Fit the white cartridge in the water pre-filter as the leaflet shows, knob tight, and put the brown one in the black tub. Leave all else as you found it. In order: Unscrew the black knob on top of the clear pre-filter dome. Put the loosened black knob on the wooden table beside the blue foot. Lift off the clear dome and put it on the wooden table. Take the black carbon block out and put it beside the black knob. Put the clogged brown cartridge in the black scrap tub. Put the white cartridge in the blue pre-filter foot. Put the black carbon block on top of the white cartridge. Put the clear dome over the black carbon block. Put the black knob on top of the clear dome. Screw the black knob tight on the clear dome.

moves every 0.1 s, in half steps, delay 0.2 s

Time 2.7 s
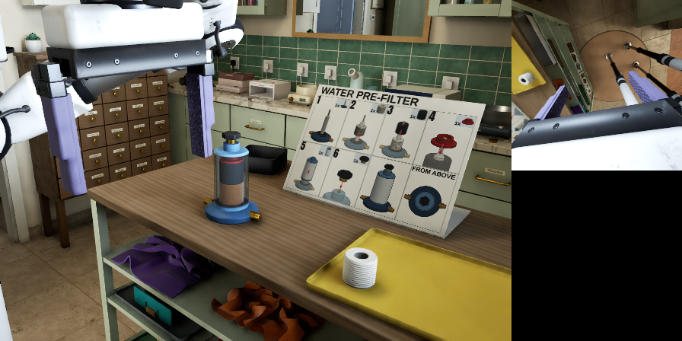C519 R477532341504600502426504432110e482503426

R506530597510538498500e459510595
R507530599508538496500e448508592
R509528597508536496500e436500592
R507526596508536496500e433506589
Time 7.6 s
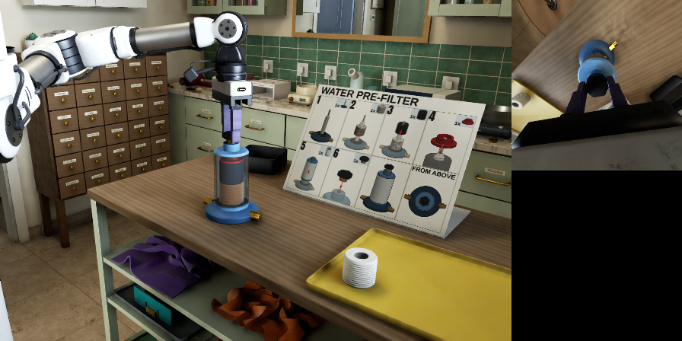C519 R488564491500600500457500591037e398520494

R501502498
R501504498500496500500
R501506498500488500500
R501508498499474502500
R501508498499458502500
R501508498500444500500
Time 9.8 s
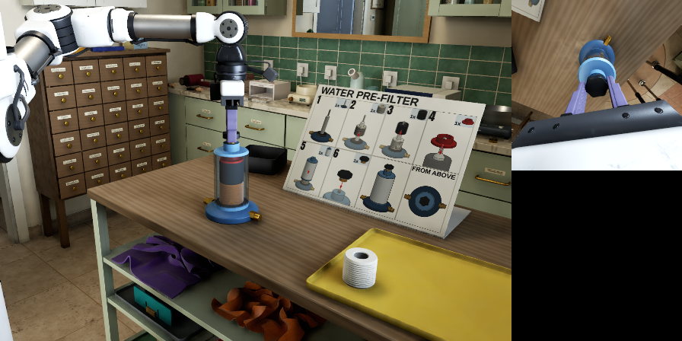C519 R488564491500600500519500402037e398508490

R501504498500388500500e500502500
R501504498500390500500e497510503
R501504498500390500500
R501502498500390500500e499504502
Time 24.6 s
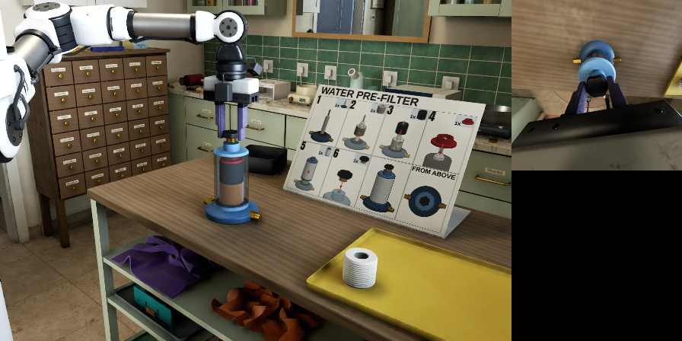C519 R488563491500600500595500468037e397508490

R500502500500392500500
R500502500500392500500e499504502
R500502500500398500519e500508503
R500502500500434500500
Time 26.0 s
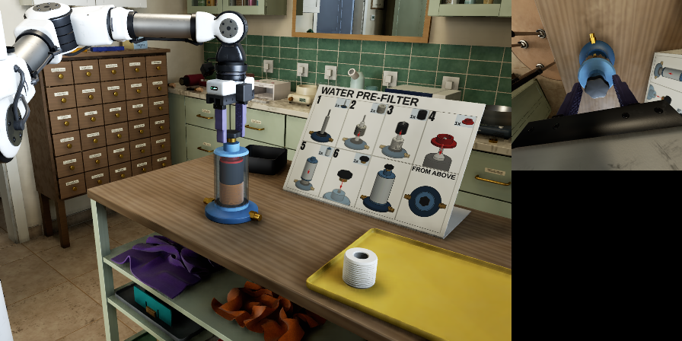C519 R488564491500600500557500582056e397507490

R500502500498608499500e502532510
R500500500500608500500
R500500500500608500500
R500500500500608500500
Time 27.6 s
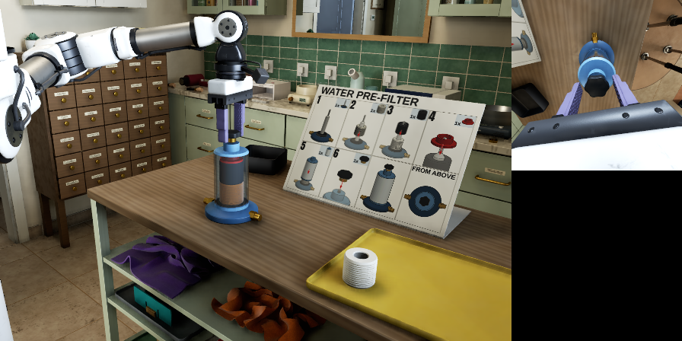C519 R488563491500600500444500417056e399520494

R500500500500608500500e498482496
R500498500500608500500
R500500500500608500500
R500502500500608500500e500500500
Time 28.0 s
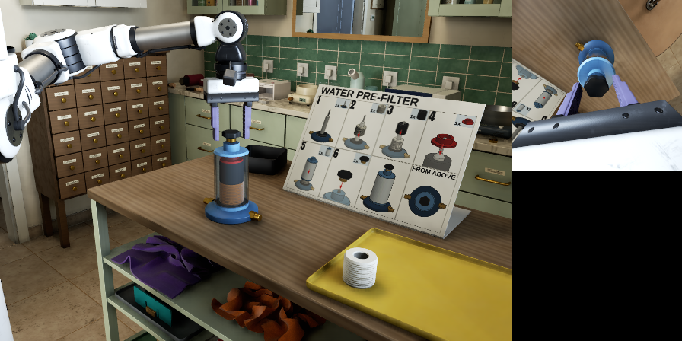C519 R488563491500600500401500484056e398519493

R500500500500608500500e497488497
R500498500500608500500
R500500500500600500460
R500502500500564500460
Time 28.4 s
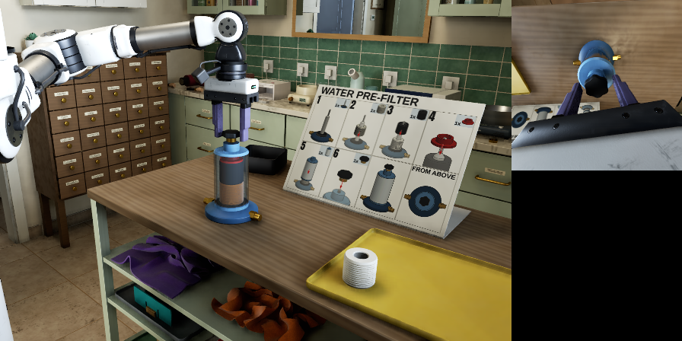C519 R488563491500600500420500560056e398519493

R500500500500524500460
hold
R500500500500500500460
R500500500500500500462
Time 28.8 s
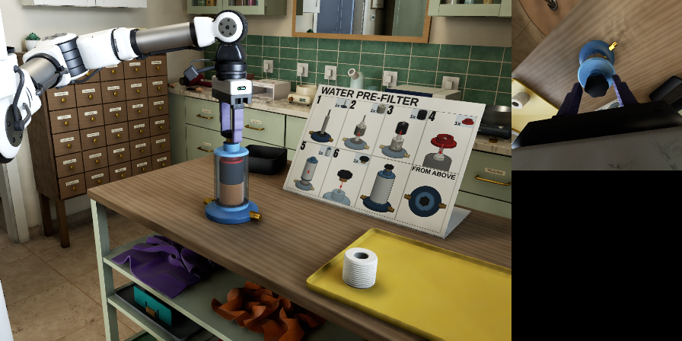C519 R488563491500600500457500590049e399522494

hold
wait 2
R499502502500456500500
R499502502500410500500
R499502502500392500500
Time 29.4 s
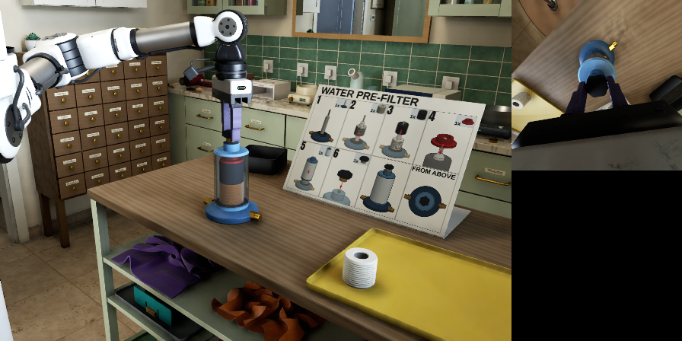C519 R488563491500600500457500590037e399522494

R500504500500392500500
R500504500500392500500
R499504502500392500500
R499504502499392502500
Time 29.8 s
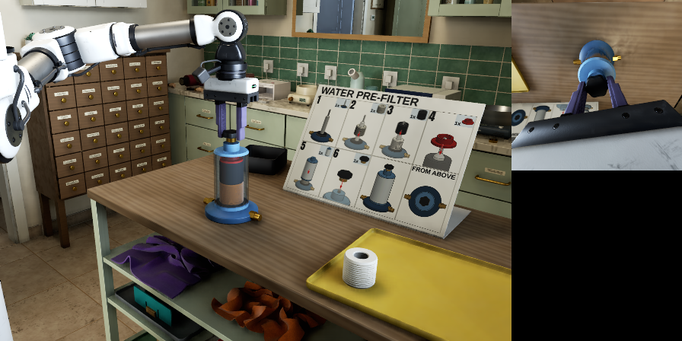C519 R488563491500600500408500540037e398518493

R499504502499390502500
R499504502500390500500
R499504502500390500500
R499504502499392502500
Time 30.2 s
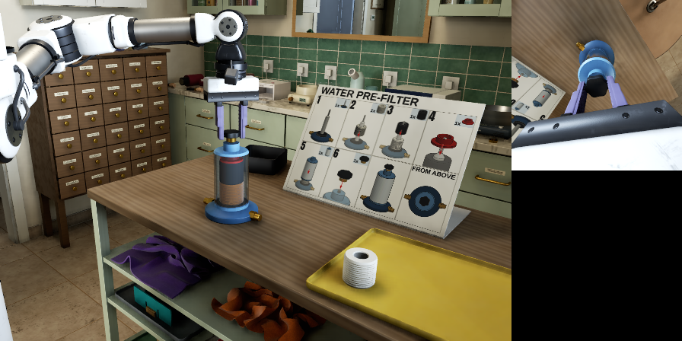C519 R488563491500600500408500462037e398512492

R499504502499392502500e500490497
R499504502500392500500e498496499
R497504500499390502500e501494498
R497504500499390502500e502506501
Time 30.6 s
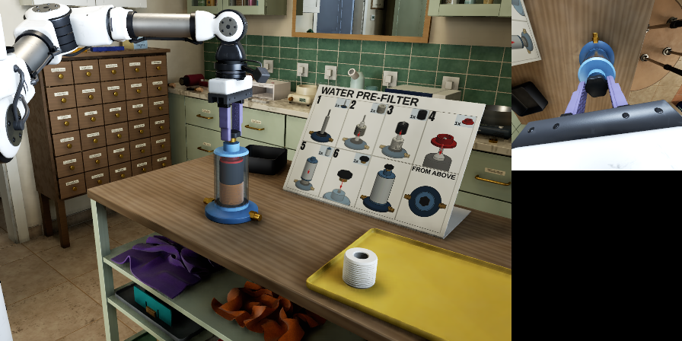C519 R488563491501600500464500407037e397508490

R497504500499392502500
R497504500499392502500e502504501
R497504500499390502500e502510504
R498504499499390502500
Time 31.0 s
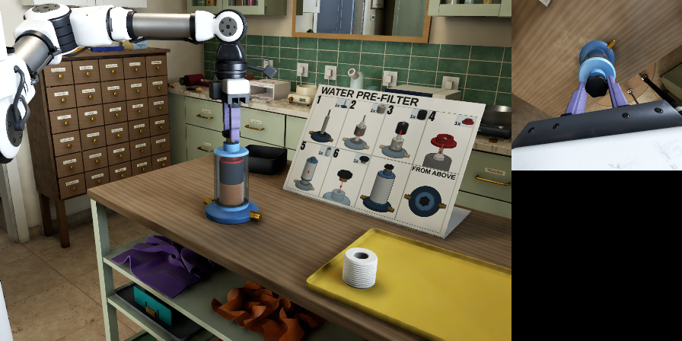C519 R488563491501600500542500409037e397507490

R498504499499392502500e500506503
R498504499500392500500e500508503
R498504499500392500500e501496498
R500504500499392502500e500508503
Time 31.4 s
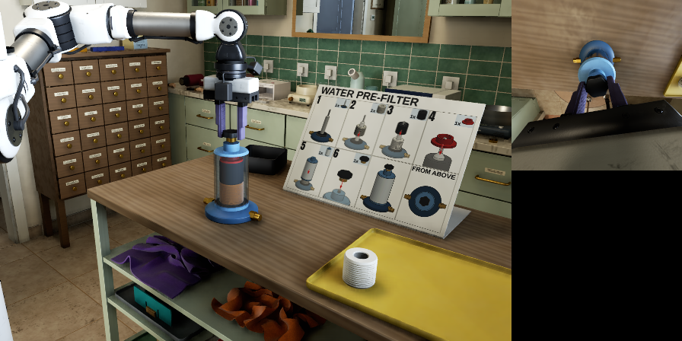C519 R488563491500600500595500468037e397507490

R500504500500390500500
R500504500500390500500
R500504500500398500519
R500504500500436500500
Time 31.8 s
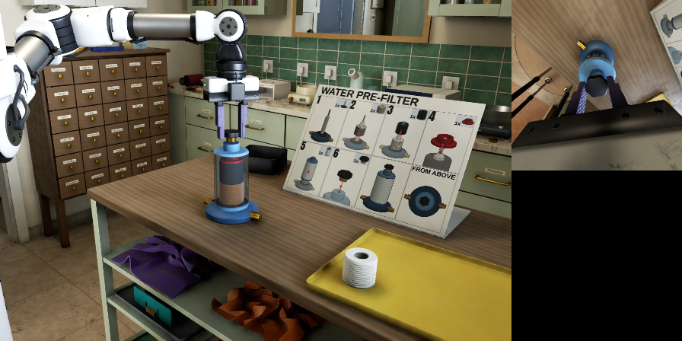C519 R488563491500600500589500546037e397507490

R500504500500476500500
R500502500
R500500500500500500500
hold
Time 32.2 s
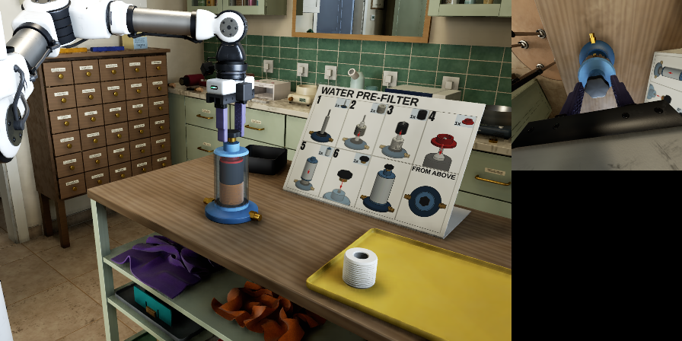C519 R488563491500600500557500582056e397503488

R500500500
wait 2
R500500500500544500500e499520507
R500500500500590500500
R500500500500608500500
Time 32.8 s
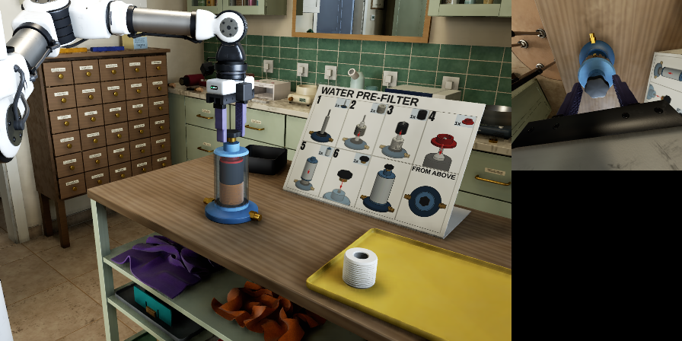C519 R488563491500600500557500582056e397503488

R500500500500608500500
R500500500500608500500
R500500500500608500500
R500500500500608500500
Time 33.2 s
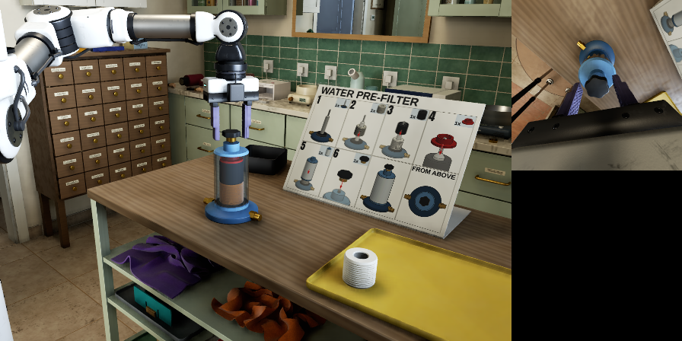C519 R488563491500600500597500524056e397509491

R500500500500608500500
R500500500500608500500e504530508
R500500500500608500500
R500500500500608500500
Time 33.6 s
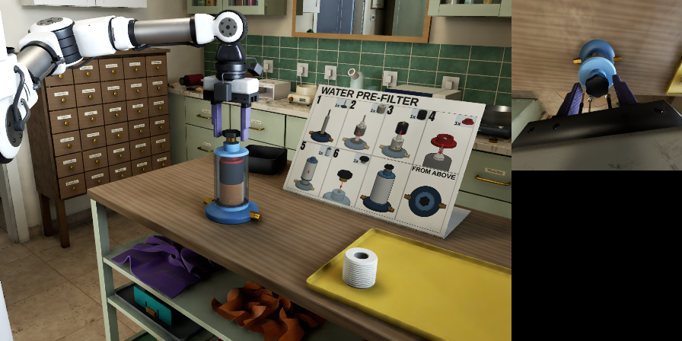C519 R488563491500600500585500447056e398515492

R500500500500608500500
R500500500500608500500
R500500500500608500500e498494499
R500500500500610500500
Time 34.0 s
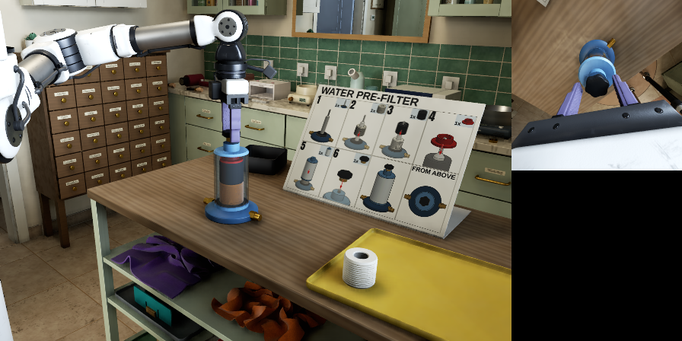C519 R488563491500600500521500402056e399520494

R500500500500608500500
R500500500500608500500e500498500
R500500500500608500500e500486497
R500500500500608500500
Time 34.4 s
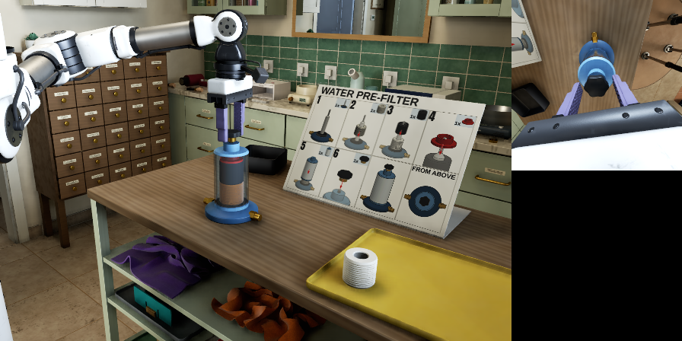C519 R488563491500600500444500417056e399521494

R500500500500608500500
R500500500500608500500e503498500
R500500500500608500500e500484497
R500498500500608500500
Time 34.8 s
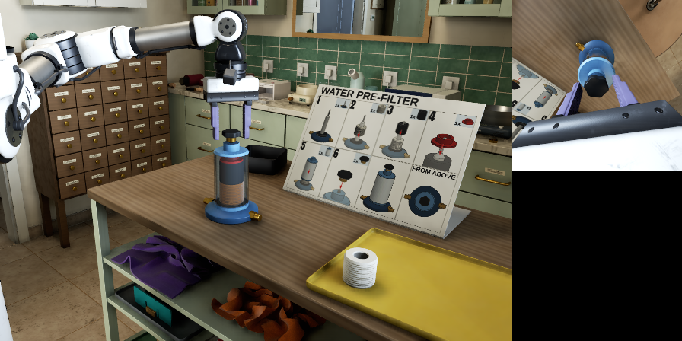C519 R488563491500600500401501483056e399521494

R500500500500608500500
R500502500500610500500
R500500500500602500460
R500500500500564500460
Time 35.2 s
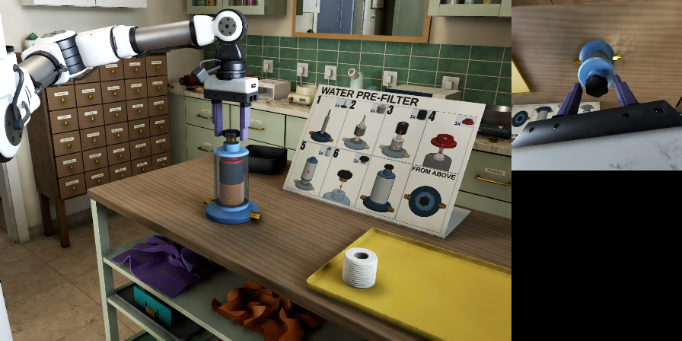C519 R488563491500600500420500559056e399521494

R500500500502524501460
R500500500
R500500500500500500500
hold
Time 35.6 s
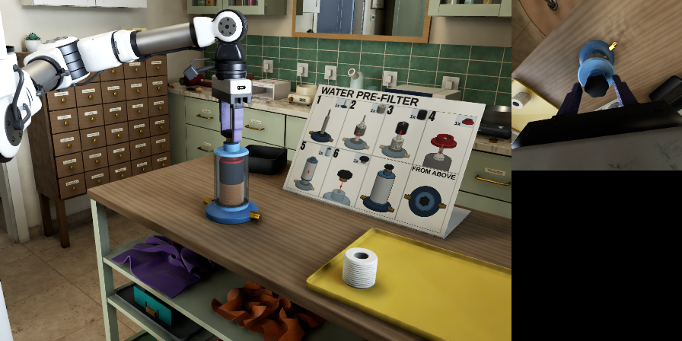C519 R488563491500600500457500590056e399523494

hold
hold
R500500500500500500460
R500500500500500500461
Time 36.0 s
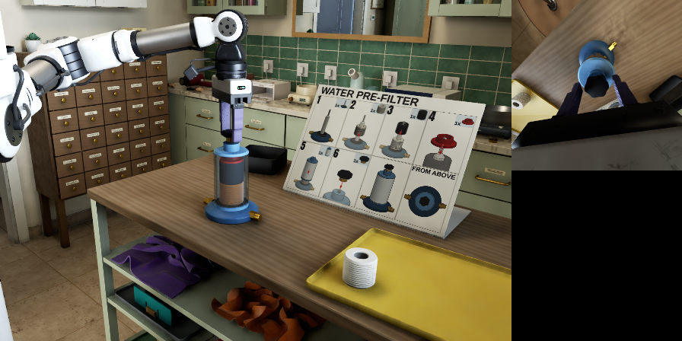C519 R488563491500600500458500591052e399523494

hold
hold
R500500500500456500500e492456491
R500500500500410500500
R499502502500392500500
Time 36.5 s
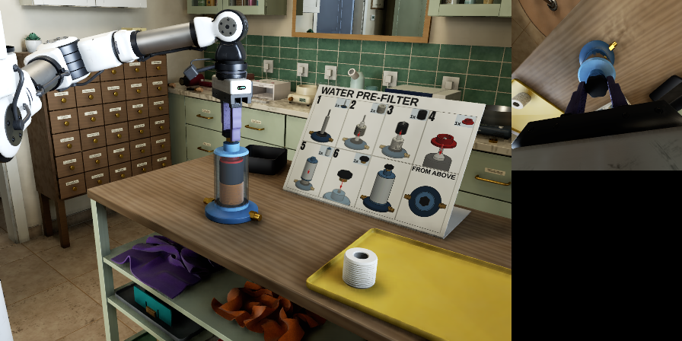C519 R488563491500600500458500591037e399523494

R499502502500392500500
R499502502500392500500
R499502502500390500500e498486496
R499502502500390500500
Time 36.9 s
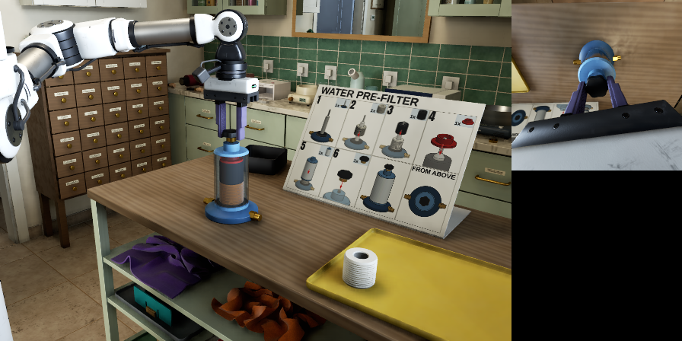C519 R488563491500600500408500540037e398515492

R499502502500392500500
R499502502500392500500
R499502502500392500500
R499502502500390500500e499484494
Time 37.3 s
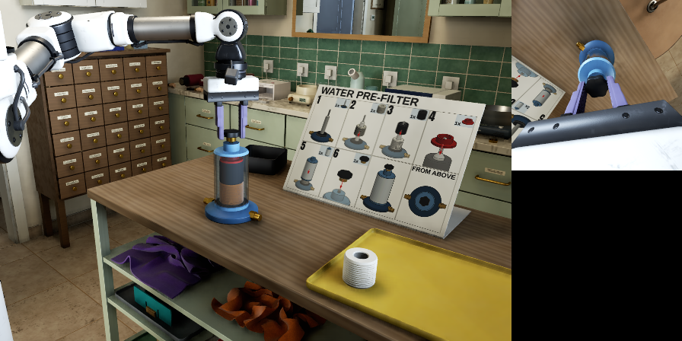C519 R488563491500600500408500462037e397510491

R499502502500390500500e501496498
R499502502499392502500e499512504
R497502500499392502500
R497502500500392500500e500500500
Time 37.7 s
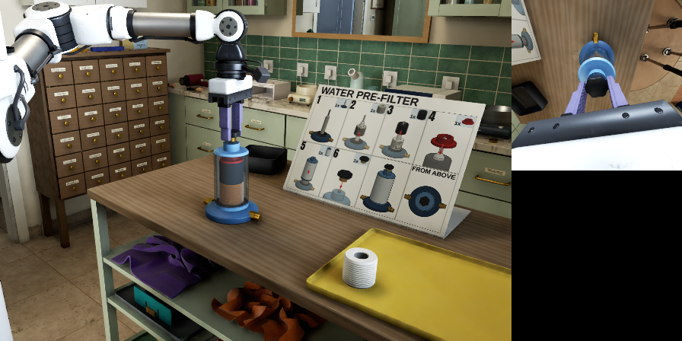C519 R488563491500600500464500407037e397507490

R497502500500392500500e500508503
R497502500499392502500
R497502500499390502500e502504501
R498502499500390500500e500506503
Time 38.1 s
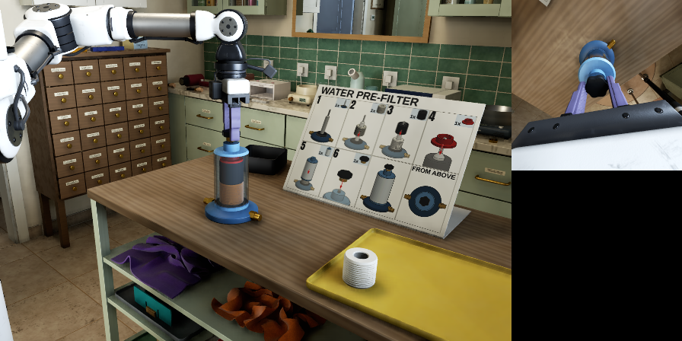C519 R488563491500600500542500409037e397508490

R498502499500392500500e500498500
R498502499500392500500e502504501
R498502499499392502500
R498502499499392502500e502504501
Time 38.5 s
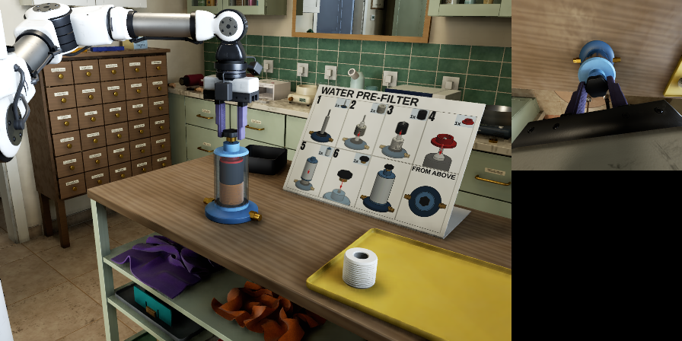C519 R488563491500600500595500468037e397507490

R500502500500392500500e500508503
R500502500500392500500
R499502502500398500500
R500496500500436500500
